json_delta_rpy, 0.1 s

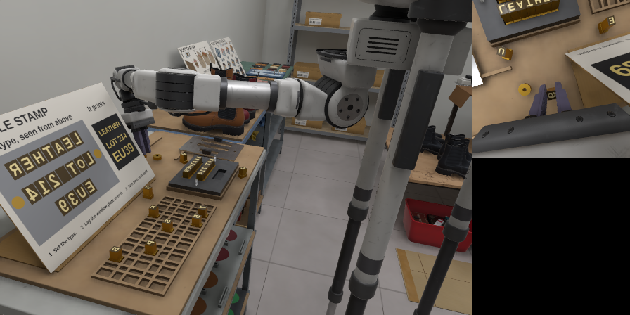R 778 -56 66, -30 15 -94, 7 99 14, 17. Base. Camera 264 805 502, 23 -88 -42, -96 -28 6

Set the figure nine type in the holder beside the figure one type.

{"arm": {"position": {"x": -16.2, "y": 0.0, "z": 6.0}, "rotation": {"roll": 0.0, "pitch": -2.2, "yaw": 6.3}, "grip": 0.00}}
